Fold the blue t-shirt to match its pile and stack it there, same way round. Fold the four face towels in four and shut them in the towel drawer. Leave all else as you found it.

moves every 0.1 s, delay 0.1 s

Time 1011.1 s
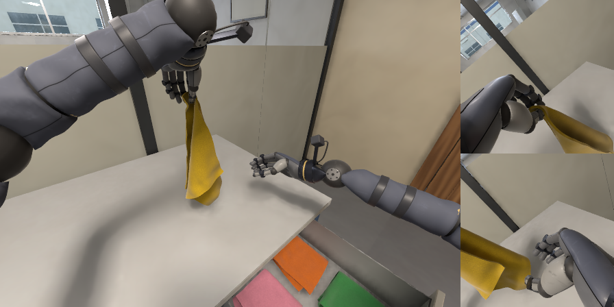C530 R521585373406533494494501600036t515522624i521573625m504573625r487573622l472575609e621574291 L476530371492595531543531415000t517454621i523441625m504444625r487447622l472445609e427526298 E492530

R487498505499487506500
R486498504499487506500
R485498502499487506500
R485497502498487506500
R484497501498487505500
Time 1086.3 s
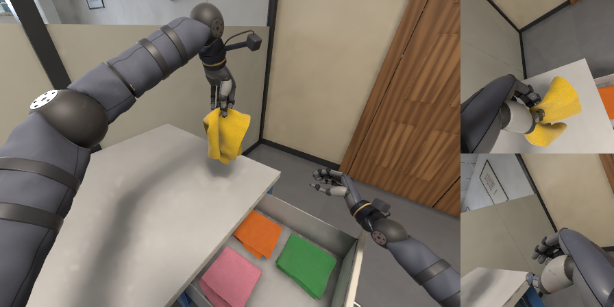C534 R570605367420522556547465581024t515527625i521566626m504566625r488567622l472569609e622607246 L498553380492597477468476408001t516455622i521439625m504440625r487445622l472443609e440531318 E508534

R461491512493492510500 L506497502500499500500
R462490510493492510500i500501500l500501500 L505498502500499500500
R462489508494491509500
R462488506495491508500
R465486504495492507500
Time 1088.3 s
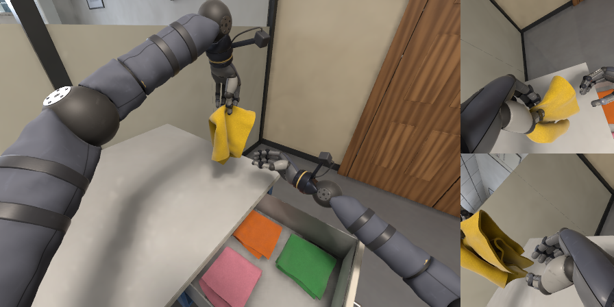C534 R523589373402500518518501598026t515526625i521567626m504567625r488568622l472569609e608603274 L501551382493597478470477408001t516455622i521439625m504440625r487445622l472443609e444530318 E508534

hold
hold
hold
hold
hold
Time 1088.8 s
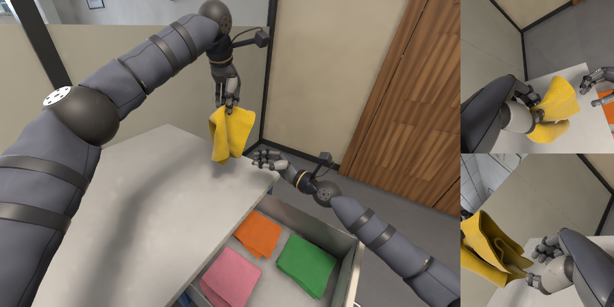C534 R523589373402500518518501598026t515526625i521567626m504567625r488568622l472569609e608603274 L501551382493597478470477408001t516455622i521439625m504440625r487445622l472443609e444530318 E508534

hold
hold
hold
hold
hold
hold
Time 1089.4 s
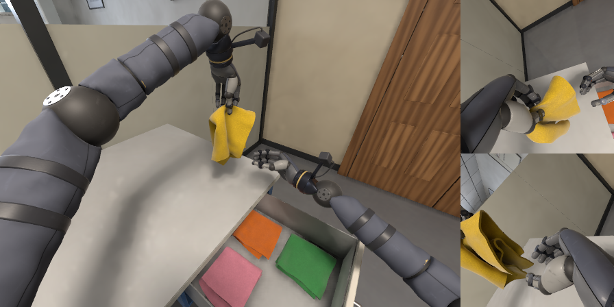C534 R523589373402500518518501598026t515526625i521567626m504567625r488568622l472569609e608603274 L501551382493597478470477408001t516455622i521439625m504440625r487445622l472443609e444530318 E508534

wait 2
R497497498499502501500e499503498
R494494495498504502500e493512495
R494492494498506503500e483524492
R494491494497508503500
R494490494496509503500
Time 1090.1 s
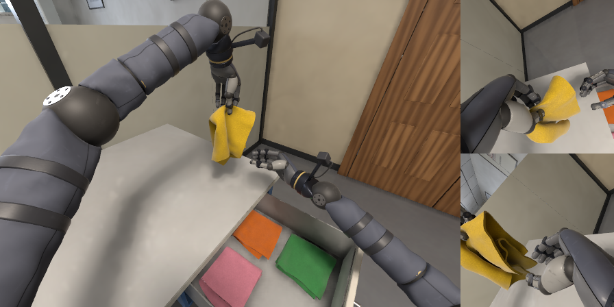C534 R521587372403498524524503597026t515526625i521567626m504567625r488568622l472569609e604609272 L501551382493597478470477408001t516455622i521439625m504440625r487445622l472443609e444530318 E508534

R494489494496509504500r500499500
R493489494497508503500t500501500
R490493498498505502500
R487497503
R485500506
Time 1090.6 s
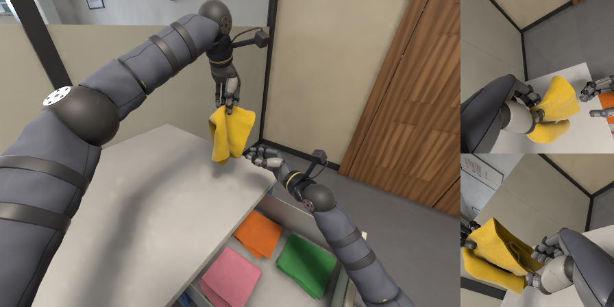C534 R518582370407495537537511592025t515527625i521567626m504567625r488567622l472569609e587623269 L501551382493597478470477408001t516455622i521439625m504440625r487445622l472443609e444530318 E508534

R485499507i500499500l501499500
R485499506
R486499505e492498508
R491499503e498497506
Re500498502
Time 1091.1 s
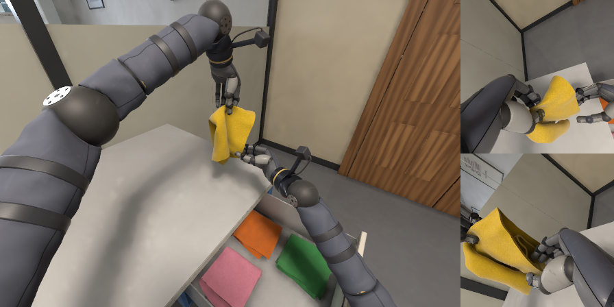C534 R510581373407495537537511592024t515527625i521566626m504567625r488567622l473569609e580623273 L501551382493597478470477408001t516455622i521439625m504440625r487445622l472443609e444530318 E508534

hold
Rt500503500i500498500m500497500r500497500l500498500
Rt501505499i500496499m500499500r500493500l500494500
Rt500504500i500496500m500497500r500497500l500497500
Rt500505499i500497499m500499500r500495500l500495500
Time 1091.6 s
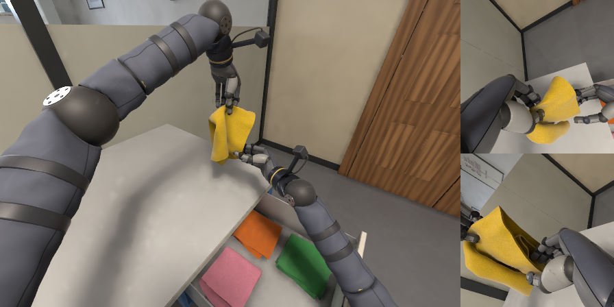C534 R509581373407495538537511592020t515529624i521564626m504565625r488564622l473566609e580622273 L501551382493597478470477408001t516455622i521439625m504440625r487445622l472443609e444530318 E508534

Rt501512496i500493498m500496499
Rt502520493i500489496m500494498r500496500l500496500
Rt502519493i500490497m500494498
Rt502519492i499489496m500495498r500498500
Rt502520491i499487495m500495498l500498500
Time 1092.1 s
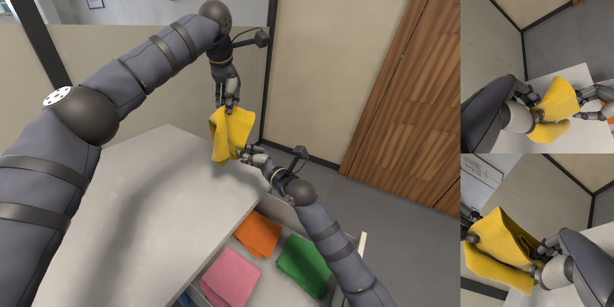C534 R509581373407495538537511592002t516541621i521558624m504560624r488558622l473560609e580622273 L501552382493597478470477408001t516455622i521439625m504440625r487445622l472443609e444530318 E508534

Rt503521490i499485495m500494498r500498500
Rl500498500
Rt503522489i499483494m501494498r500498500l500498500
Rt503523489m501494498r500498500l500498500
Rm500493498r500498500
Rt503524488i499482493l500499500
Rr500498500l500499500
Rm501493497l500498500
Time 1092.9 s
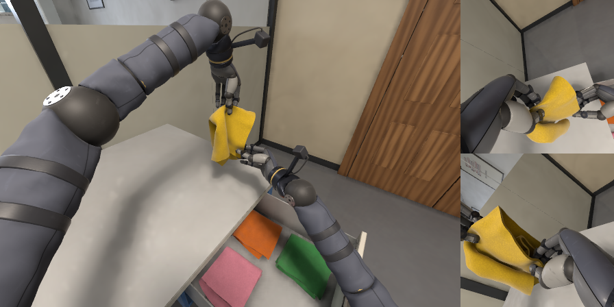C534 R509581373407495538537511592001t516542622i522558625m503558624r488554622l472556609e580622273 L501552382493597478470477408001t516455622i521439625m504440625r487445622l472443609e444530318 E508534

Rt503525488i498481493
hold
Rm500492497r500499500
Rt504526487
Ri501480492l500499500
Rm501492497r500499500
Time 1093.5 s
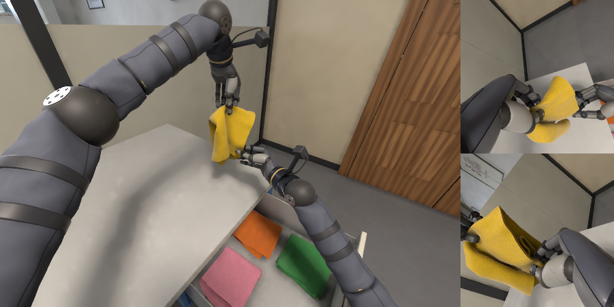C534 R509581373407495538537511592001t515542623i519558626m503557625r488552622l472554609e580622273 L501552382493597478470477408001t516455622i521439625m504440625r487445622l472443609e444530318 E508534

hold
hold
Rt501527486m501492496
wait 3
R500496500500500498500 L496500500500500498500
R500491499501500496500 L491500501501501497500
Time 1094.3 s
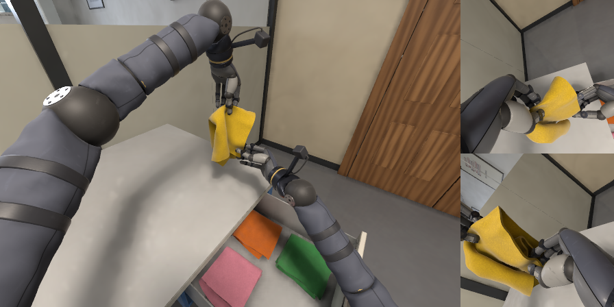C534 R509581373407495538537511592000t519542623i525557626m504556625r488551622l472553609e580622273 L501551382493597478470477408001t516455622i521439625m504440625r487445622l472443609e444530318 E508534

R499486499501500494500 L486501502501502495500
R498483499501499492500 L482502503501503493500e474506499
R498478498502499489500 L479503503502504492500
R498475497502499487500 L477504503503504491500
R497474497502499487500 L477506503503504491500
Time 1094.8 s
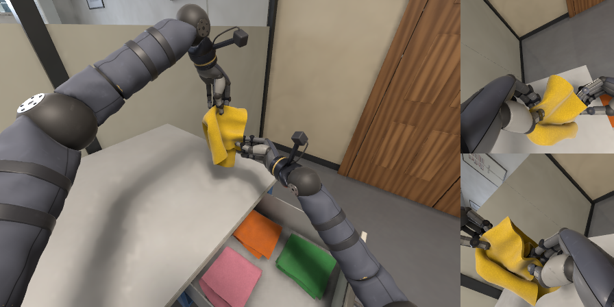C534 R508573373407506537537504593000t519542623i525557626m504556625r488551622l472553609e583616279 L494552383502598480463483409000t516455622i521439625m504440625r487445622l472443609e432533318 E508534

R497474498502500487500e508473520 L478507503503505491500
R497475498502500487500 L480508502502505491500
R497476497501500487500 L482509501502504491500
R497479497501500489500 L485509501502504492500
R497483498502500491500 L488508500502503494500
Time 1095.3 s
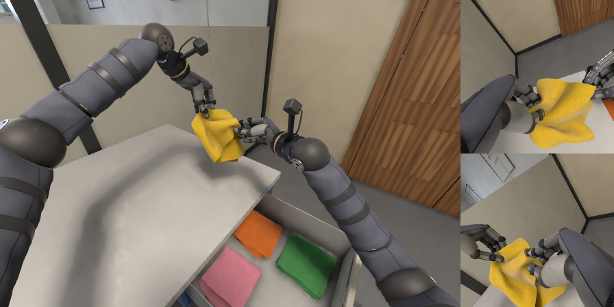C534 R507561371411528537536492593000t519542623i525558626m504556625r488551622l472553609e586603289 L483556384517597485454495411000t517455622i521439625m504440625r487445622l472443609e416543315 E508534

R498488499501500493500 L491506500502502495500
R499491499501500495500 L494504500501502496500
R499494499501500496500 L497502499502501498500t501485493i499515495m500507498r500499500l500499500
R500495499500500495500 L498501499503500498500t499501500i500506498m500501499r500495500l500495500
R500495499500501494500 L498499500t498513503i501500500m500498500r500492500l500494500
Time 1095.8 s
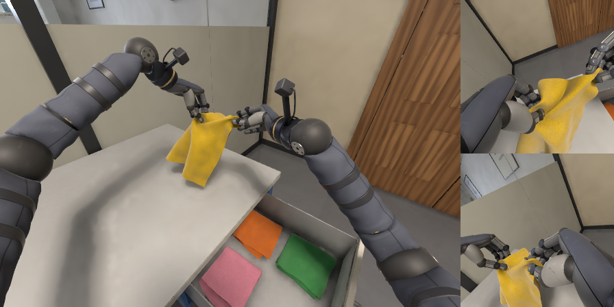C534 R506555371416538538535485592000t519542623i526558626m504556625r488551622l472553609e586595294 L479559384525596488450502413001t517455622i521439626m504440625r487445622l472443609e409548313 E508534

R500494500500501493500 Lt498514503i501499500l500494500
R499494500500501493500 L499498500t498517502i500494500m500493500r500492500l500492500
R498493499500501493500 L498497500499500499500t500507500i500496500m500497500r500497500l500496500
R498492499499502492500 L497496500499501498500t500507500i500493500m500494500r500494500l500493500
R498491500499502491500 L495494501499502497500t500502500i500497500m500498500r501497500l500497500
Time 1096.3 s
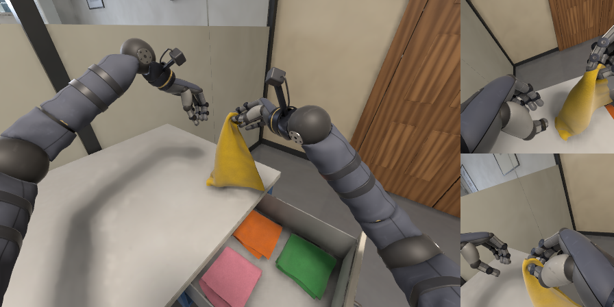C534 R506552370422548539535481592000t519542623i526558626m504556625r488551622l472553609e586589297 L478559385527596489450504413023t514473625i521435625m504434625r487434622l472433609e408549313 E508534

R497489500499502491500 L492492502498502497500t500505500i500494500m500494500r501493500l500493500
R497488500499502491500 L490492502498503496500t500502500i500497500m500497500r500497500l500497500
R498488500499502491500e497476508 L487492502497503495500t500505500i500495500m500494500r500495500l500495500
R499488500499502491500 L484493502497502495500
R499492500 L490495501
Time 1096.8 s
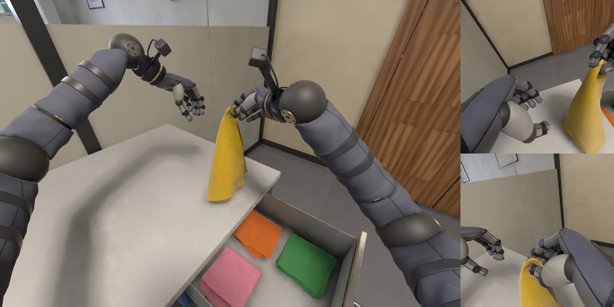C534 R505547371433562541535477591000t518542623i526558626m504557625r488551622l472553609e584577302 L473555385533593484446504416034t514478624i521428626m504428625r488428622l472426610e408549313 E508534

hold
L500500500
hold
hold
hold
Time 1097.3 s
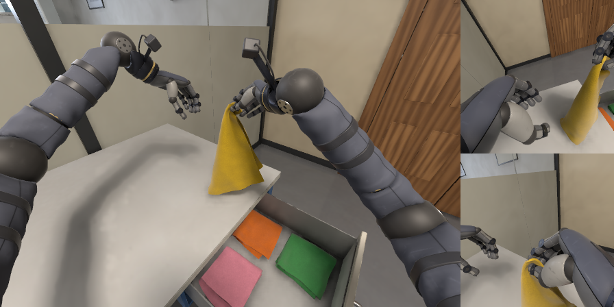C534 R505545371436565541535476591000t518542623i526558626m504557625r488551622l472553609e583574303 L470553386535592482446505416040t514480624i521426626m504425625r488425622l472424610e407549312 E508534

hold
hold
hold
hold
hold
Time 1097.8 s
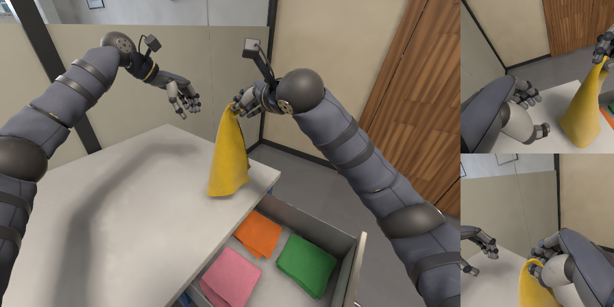C534 R505545371436565541535476591000t518542623i526558626m504557625r488551622l472553609e583574303 L470553386535592482446505416040t514480624i521426626m504425625r488425622l472424610e407549312 E508534

hold
hold
hold
hold
hold
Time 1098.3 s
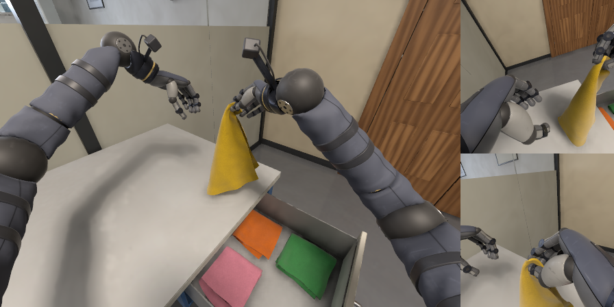C534 R505545371436565541535476591000t518542623i526558626m504557625r488551622l472553609e583574303 L470553386535592482446505416040t514480624i521426626m504425625r488425622l472424610e407549312 E508534

hold
hold
hold
hold
hold
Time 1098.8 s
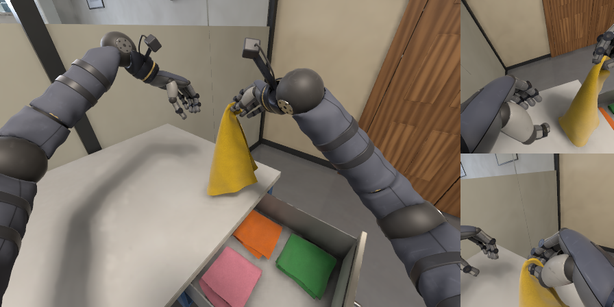C534 R505545371436565541535476591000t518542623i526558626m504557625r488551622l472553609e583574303 L470553386535592482446505416040t514480624i521426626m504425625r488425622l472424610e407549312 E508534

hold
hold
hold
hold
hold
